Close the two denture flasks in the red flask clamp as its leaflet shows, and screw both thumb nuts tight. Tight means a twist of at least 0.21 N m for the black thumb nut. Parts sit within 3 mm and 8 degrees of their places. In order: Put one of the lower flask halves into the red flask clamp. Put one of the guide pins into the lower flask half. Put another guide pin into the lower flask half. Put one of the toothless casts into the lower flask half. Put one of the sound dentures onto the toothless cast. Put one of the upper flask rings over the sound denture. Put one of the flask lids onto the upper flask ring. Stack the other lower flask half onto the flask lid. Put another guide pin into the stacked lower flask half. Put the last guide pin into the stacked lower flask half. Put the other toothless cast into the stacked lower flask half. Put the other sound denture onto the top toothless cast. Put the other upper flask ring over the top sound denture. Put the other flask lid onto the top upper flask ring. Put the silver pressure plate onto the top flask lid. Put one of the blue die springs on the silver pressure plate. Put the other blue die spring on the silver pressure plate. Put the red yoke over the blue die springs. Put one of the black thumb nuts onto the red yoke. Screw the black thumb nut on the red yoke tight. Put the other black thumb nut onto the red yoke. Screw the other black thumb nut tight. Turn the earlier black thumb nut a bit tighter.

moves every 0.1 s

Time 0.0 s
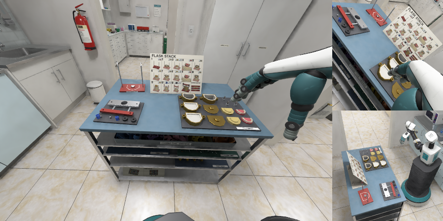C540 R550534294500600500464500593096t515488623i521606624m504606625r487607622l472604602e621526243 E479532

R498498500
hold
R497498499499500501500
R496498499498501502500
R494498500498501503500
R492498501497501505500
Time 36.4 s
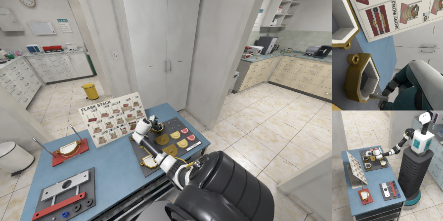C538 R485651397563571531456500590000t515537624i516557625m507545562r490542556l478541551e515629301 E449538

hold
R500498499
hold
R499498499
R499498500
hold
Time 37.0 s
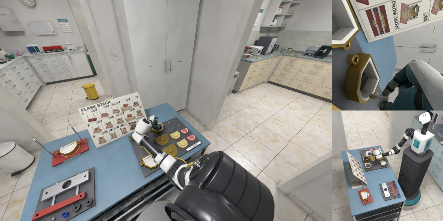C538 R484651397563571531456500590000t515537624i516557625m507545562r490542556l478541551e515628301 E449538

hold
hold
B501501503
B505506513
B511513527
B517519541
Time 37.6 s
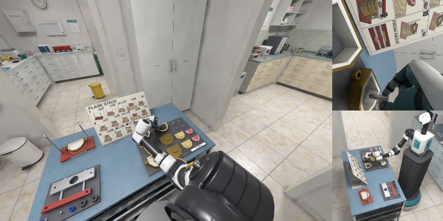C538 R483651397563571531456500590000t515537624i516557625m507545562r490542556l478541551e515628301 E449538

R494499499 B521524553
B525529563
Rt502511497i501490497 B527532569
B528534573
B527534572
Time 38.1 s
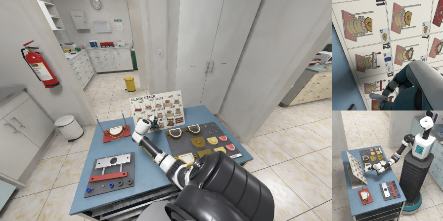C538 R484651397563571531456500590000t516538624i516558625m507545562r490542556l478541551e519628300 E449538

B526532569
B524529564
B522526556
B517520544
B512513530
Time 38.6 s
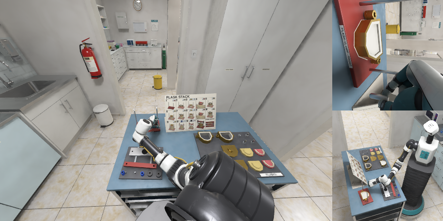C538 R486651397564571531456500590000t516538624i516558625m507545562r490542556l478541551e519628301 E449538

B506507515
hold
hold
hold
hold
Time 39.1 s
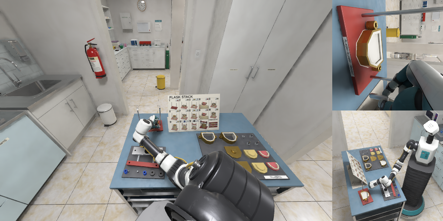C538 R484651398563571531456500590000t516538624i516558625m507545562r490542556l478541551e515628301 E449538

hold
hold
hold
hold
R500498501
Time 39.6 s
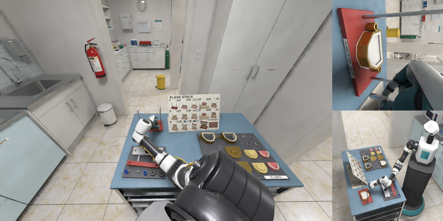C538 R484651398563571531456500590000t516538624i516558625m507545562r490542556l478541551e515628301 E449538

R498500513
R496501526501500500500
R494502537
R493503542501500501500
R494503538
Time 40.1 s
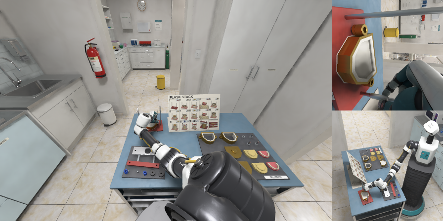C538 R482654415563571531457499590000t516538624i516558625m507545562r490542556l478541551e508621311 E449538

R495502529
R497499515t500510497i502489496
R499497504
hold
hold
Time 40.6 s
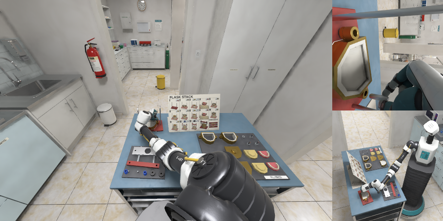C538 R481654421563571531457499590000t515538624i516557625m507545562r490542556l478541551e503615317 E449538

R500502499502500500500
R499507500
R499508499501501500500
R499505499
R500502498501500500500
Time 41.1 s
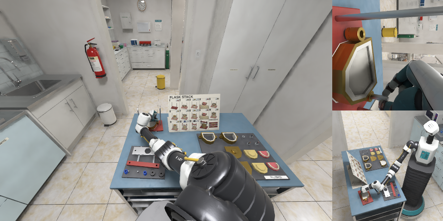C538 R481658422563570532457497590000t515538624i516557625m507545562r490542556l478541551e502615317 E449538

R501500498
hold
hold
R500503499
R500508498
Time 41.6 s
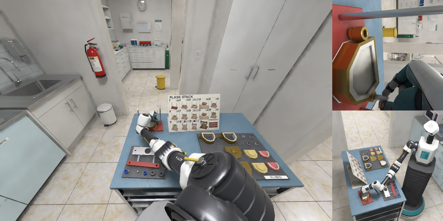C538 R481660422563570532457497590000t515538624i516557625m507545562r490542556l478541551e502615317 E449538

R499505498
R500500498
Rt502511496
hold
Rt502508497i501492497
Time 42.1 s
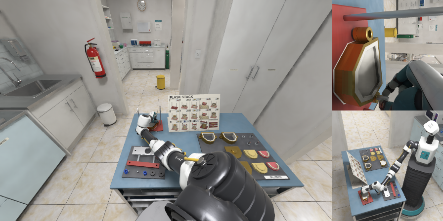C538 R480661421563570533457497590000t515538624i516558625m507545562r490542556l478541551e501615317 E449538

Rt500502499i500497499
Rt500499500i500501500
Rt500497500i500503500
Rt500495500i500505500
Rt500493500i499506500m500499505r500500503l500500503
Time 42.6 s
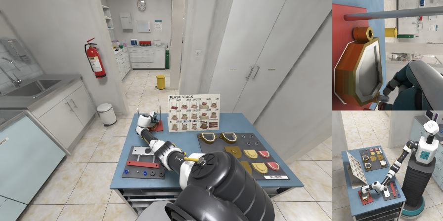C538 R481661421563570532457497590005t515533624i516562625m507545562r490542556l478541551e501615316 E449538

Rt500495500i499503500m500499504r500499504l500499503
Rm499499507r500500505l501498506
R500495499m499500504r500499505
R500485499r500500503l500500503
R500473497m500500502r500500502l500500502
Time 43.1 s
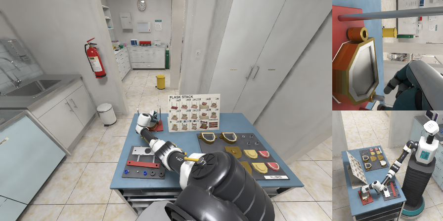C538 R481657421563570533457497590010t515529624i515564625m506544569r490541563l478540558e502615316 E449538

R501470491m500500502r500500502
R503472482m500500502
R506478469499500501500m500500502r500499501l500500501
R508482458498500502500m500500502r500499501
R512481455497499506500m500500502
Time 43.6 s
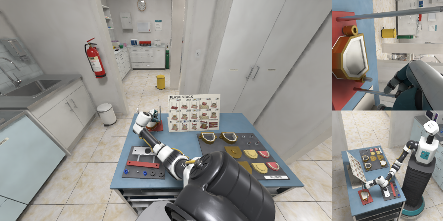C538 R483646407561573532456497590010t515529624i515564625m506543573r490541565l478539559e511623310 E449538

R516477458495498509500m500500502
R519473462493498512500
R521470465492497514500
R520473473491497516500
R517479483491496516500
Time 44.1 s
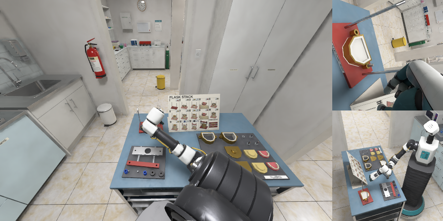C538 R492633390538589525452496588009t515529624i515564625m506543574r490540566l478539559e538624309 E449538

R513488493491497514500
R509495501491497513500
R507501508491497513500
R505507516490497514500
R504513524489497515500
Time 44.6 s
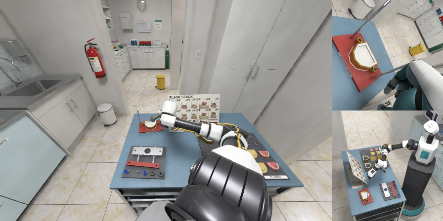C538 R496635393515598511446499584009t515529624i515564625m506543574r490540566l478539559e569593323 E449538

R503517532489497516500
R503519535490497515500
R501517530492497513500
R500512522495498509500
R500505511498499505500
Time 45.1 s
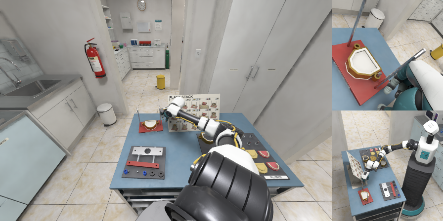C538 R496644406493600495442500581009t515529624i515564625m506543574r490540566l478539559e565594325 E449538

hold
hold
hold
B500500499
B498498492
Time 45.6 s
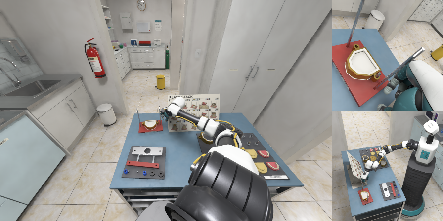C538 R496644407492600496442499581009t515529624i515564625m506543574r490540566l478539559e565594326 E449538

B496496481
B493493468
B491491457
B488488447
R501498498 B486487438
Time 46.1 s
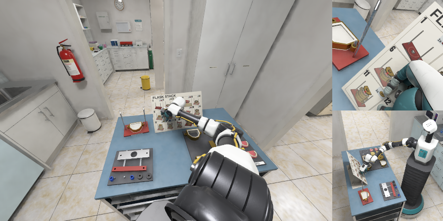C538 R497644407493600496442499581009t515529624i515564625m506543574r490540566l478539559e562594327 E449538

B485486431
B484485427
B483484424
B483484424
B483484425
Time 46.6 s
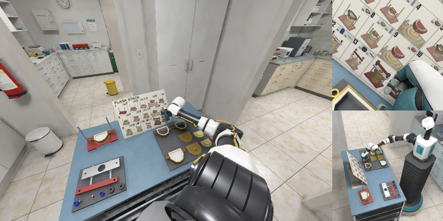C538 R496644407492600496442499581009t515529624i515564625m506543574r490540566l478539559e561594327 E449538

B484485428
B486487433
B487488441
B489489450
B491491460
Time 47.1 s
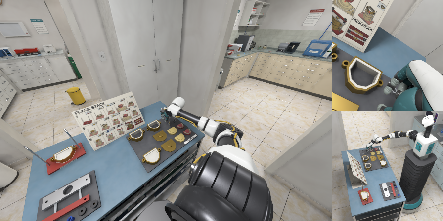C538 R496644407492600496442499581009t515529624i515564625m506543574r490540566l478539559e564594326 E449538

B494494471
B497497483
hold
hold
hold
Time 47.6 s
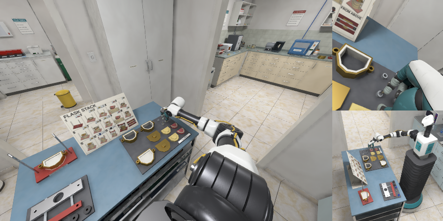C538 R496644407492600496442499581009t515529624i515564625m506543574r490540566l478539559e565594326 E449538

hold
hold
hold
hold
hold
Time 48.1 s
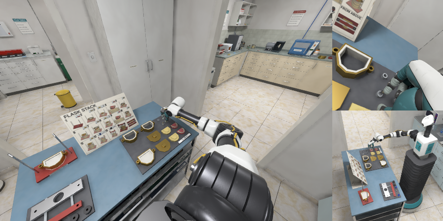C538 R496644407492600496442499581009t515529624i515564625m506543574r490540566l478539559e565594326 E449538

R497503511
R494510523500499500500
R491519528
R491526527500499499500
R493530517500499499500
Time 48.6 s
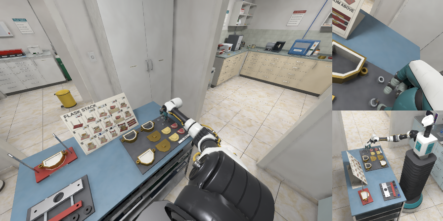C538 R493654419492600494441500580009t515529624i515564625m506543574r490540566l478539559e546604328 E449538

R496529507
R500523501
R501516499
R501508499
hold
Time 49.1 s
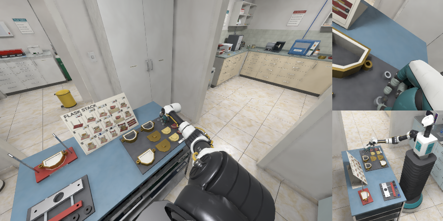C538 R493664420493600495440500580009t515529624i515564625m506543574r490540566l478539559e537607328 E449538

hold
hold
Rt500504500i500496500
hold
Rt500504500i500495500
Rt500504500i500495500
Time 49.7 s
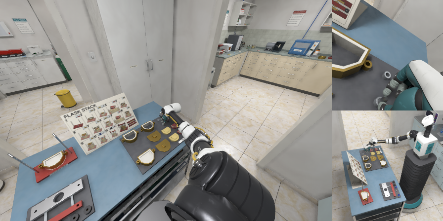C538 R493664420493600495440500580003t515533624i516559625m506543574r490540566l478539559e537607328 E449538

Ri500495500
Rt500504500i500495500
Rt500501499i500498499
R500498498t501506498i501494497m500500499r500500499l501500499
Rt502510497i502490496m500500497r500500497l501500497
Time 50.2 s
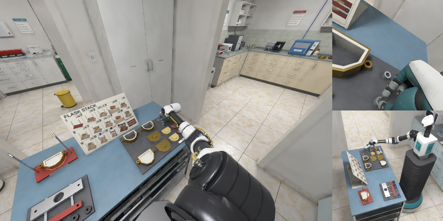C538 R493664420493600495440500580000t515535624i516556625m506543574r490540565l479539559e537607328 E449538

Rt502511497
Rm500500497r500500497l501500497
Rt501510497i501490497m500500497r500500497
Rm500500497l500500498
Rm500500497r500500497l500500498
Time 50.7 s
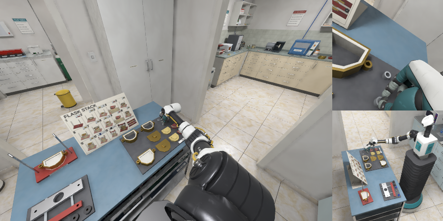C538 R493664420493600495440500580000t515536624i516556626m506543569r490540561l479540555e537607328 E449538

R500495498
R500492498i502490496m500500497r500501497l500501498
R500489498
R500488498m500500497l500501498
R501486497r500501499
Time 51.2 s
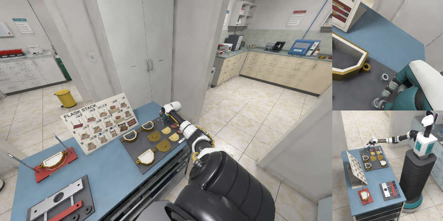C538 R493660420493600495440500580000t515536624i517556625m506544565r490541557l479541552e538606328 E449538

R501482494
R500480483m500501498r499501499l500501499
R500481469
R500485461499501500500
R500489463
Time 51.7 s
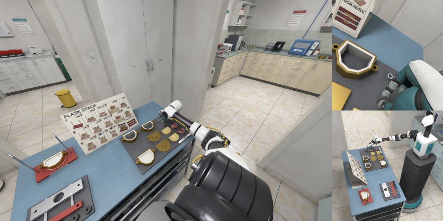C538 R493652407493600495441500581000t515536624i517556625m507545563r490542556l478542551e554604324 E449538

R499493474
R499497489
hold
hold
hold
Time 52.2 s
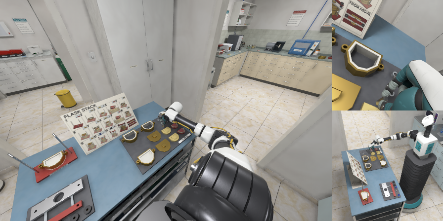C538 R493651403493600494441500581000t515536624i517556625m507545563r490542556l478542551e561601322 E449538

hold
R500498498
B501501505
B502504515
B504506525
B506509535
